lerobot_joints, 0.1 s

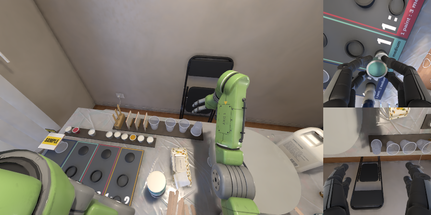R joints -3 -12 85 60 120 148 33, 553 -170 304, 34 2 -94, 0 100 2, 126, tips 18 -74 147, 18 74 147, -18 74 147, -18 -74 147. L joints 80 -22 58 74 56 -142 -10, 143 558 90, 0 1 -100, -97 -25 -1, 18, tips 19 16 146, 18 -18 146, -18 -16 145, -18 16 145. Torso joints 694. Base. Camera 109 12 798, 65 9 -75, 14 -99 0
{"right_j1.pos": -3.3, "right_j2.pos": -11.6, "right_j3.pos": 84.7, "right_j4.pos": 59.5, "right_j5.pos": 119.9, "right_j6.pos": 147.7, "right_j7.pos": 33.3, "right_grip.pos": 100, "right_thumb_x.pos": 18.4, "right_thumb_y.pos": -73.8, "right_thumb_z.pos": 146.7, "right_index_x.pos": 18.4, "right_index_y.pos": 73.7, "right_index_z.pos": 146.7, "right_middle_x.pos": -18.4, "right_middle_y.pos": 73.7, "right_middle_z.pos": 146.7, "right_ring_x.pos": -18.4, "right_ring_y.pos": -73.7, "right_ring_z.pos": 146.7, "left_j1.pos": 80.3, "left_j2.pos": -21.9, "left_j3.pos": 58.0, "left_j4.pos": 74.4, "left_j5.pos": 56.0, "left_j6.pos": -142.3, "left_j7.pos": -10.4, "left_grip.pos": 14, "left_thumb_x.pos": 19.0, "left_thumb_y.pos": 15.9, "left_thumb_z.pos": 145.9, "left_index_x.pos": 18.4, "left_index_y.pos": -17.8, "left_index_z.pos": 145.7, "left_middle_x.pos": -18.4, "left_middle_y.pos": -16.2, "left_middle_z.pos": 145.4, "left_ring_x.pos": -18.4, "left_ring_y.pos": 15.7, "left_ring_z.pos": 145.3, "t1.pos": 693.5, "forward.pos": 0.0, "left.pos": 0.0, "turn_left.pos": 0.0}

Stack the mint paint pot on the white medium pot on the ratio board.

{"right_j1.pos": -3.3, "right_j2.pos": -11.4, "right_j3.pos": 86.2, "right_j4.pos": 58.0, "right_j5.pos": 119.6, "right_j6.pos": 148.1, "right_j7.pos": 33.0, "right_grip.pos": 100, "right_thumb_x.pos": 18.4, "right_thumb_y.pos": -73.8, "right_thumb_z.pos": 146.7, "right_index_x.pos": 18.4, "right_index_y.pos": 73.6, "right_index_z.pos": 146.7, "right_middle_x.pos": -18.4, "right_middle_y.pos": 73.6, "right_middle_z.pos": 146.7, "right_ring_x.pos": -18.4, "right_ring_y.pos": -73.6, "right_ring_z.pos": 146.7, "left_j1.pos": 81.9, "left_j2.pos": -22.0, "left_j3.pos": 56.4, "left_j4.pos": 75.6, "left_j5.pos": 55.3, "left_j6.pos": -141.9, "left_j7.pos": -11.9, "left_grip.pos": 2, "left_thumb_x.pos": 18.0, "left_thumb_y.pos": 12.9, "left_thumb_z.pos": 144.9, "left_index_x.pos": 18.4, "left_index_y.pos": -10.8, "left_index_z.pos": 143.5, "left_middle_x.pos": -18.4, "left_middle_y.pos": -12.2, "left_middle_z.pos": 144.4, "left_ring_x.pos": -18.4, "left_ring_y.pos": 10.7, "left_ring_z.pos": 144.3, "t1.pos": 687.6, "forward.pos": -0.2, "left.pos": -0.1, "turn_left.pos": 0.0}
